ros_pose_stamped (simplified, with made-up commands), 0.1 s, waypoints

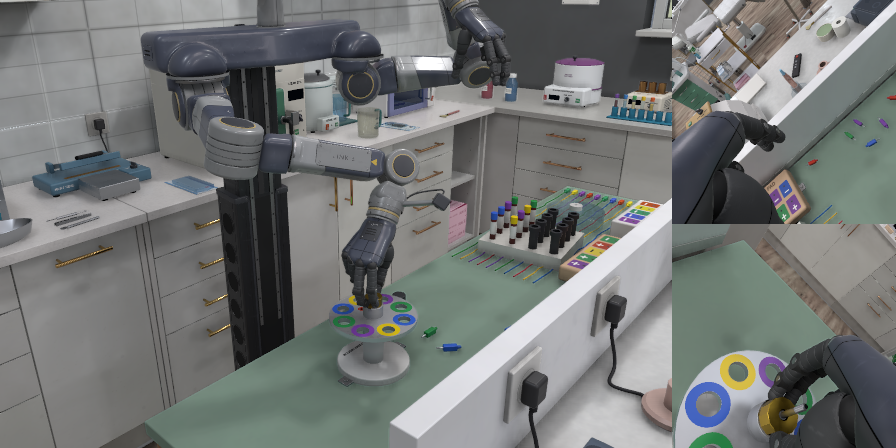R 541 -113 146, 1 0 -100, 37 -93 1, 22, tips 7 27 123, 24 62 124, 7 66 125, -10 43 56, -22 41 51. L 418 266 484, 0 0 -100, -100 0 0, 96, tips 15 12 123, 23 -106 124, 6 -106 125, -10 -40 67, -21 -39 60. Base. Camera 1277 -729 677, -75 54 -38, 59 80 -2
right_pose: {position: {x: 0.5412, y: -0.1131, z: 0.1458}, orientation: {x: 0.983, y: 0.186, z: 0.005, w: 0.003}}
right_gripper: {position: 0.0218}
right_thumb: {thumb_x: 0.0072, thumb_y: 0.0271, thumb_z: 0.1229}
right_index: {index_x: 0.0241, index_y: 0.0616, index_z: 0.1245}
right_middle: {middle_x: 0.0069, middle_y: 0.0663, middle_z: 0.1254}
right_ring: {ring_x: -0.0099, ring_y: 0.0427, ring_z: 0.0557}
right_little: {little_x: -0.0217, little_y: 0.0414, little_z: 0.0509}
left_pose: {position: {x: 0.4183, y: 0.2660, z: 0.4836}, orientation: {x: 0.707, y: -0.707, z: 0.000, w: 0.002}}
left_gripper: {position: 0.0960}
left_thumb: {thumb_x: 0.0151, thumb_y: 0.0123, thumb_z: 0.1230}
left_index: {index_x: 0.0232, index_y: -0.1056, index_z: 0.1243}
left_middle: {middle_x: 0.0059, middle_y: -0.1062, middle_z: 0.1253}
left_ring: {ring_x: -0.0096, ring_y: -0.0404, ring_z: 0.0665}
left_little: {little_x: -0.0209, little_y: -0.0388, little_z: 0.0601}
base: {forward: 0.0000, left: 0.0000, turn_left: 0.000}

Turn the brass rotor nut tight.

right_pose: {position: {x: 0.5379, y: -0.1138, z: 0.1460}, orientation: {x: 0.984, y: 0.178, z: 0.003, w: 0.002}}
right_gripper: {position: 0.0092}
right_thumb: {thumb_x: 0.0072, thumb_y: 0.0261, thumb_z: 0.1229}
right_index: {index_x: 0.0241, index_y: 0.0626, index_z: 0.1245}
right_middle: {middle_x: 0.0061, middle_y: 0.0664, middle_z: 0.1254}
right_ring: {ring_x: -0.0100, ring_y: 0.0429, ring_z: 0.0553}
right_little: {little_x: -0.0213, little_y: 0.0414, little_z: 0.0510}
left_pose: {position: {x: 0.4173, y: 0.2651, z: 0.4840}, orientation: {x: 0.707, y: -0.707, z: 0.000, w: 0.001}}
left_thumb: {thumb_x: 0.0150, thumb_y: 0.0120, thumb_z: 0.1231}
left_index: {index_x: 0.0226, index_y: -0.1057, index_z: 0.1242}
left_middle: {middle_x: 0.0055, middle_y: -0.1062, middle_z: 0.1253}
left_ring: {ring_x: -0.0098, ring_y: -0.0396, ring_z: 0.0662}
left_little: {little_x: -0.0214, little_y: -0.0390, little_z: 0.0607}
base: {forward: -0.0001, left: -0.0001, turn_left: 0.000}
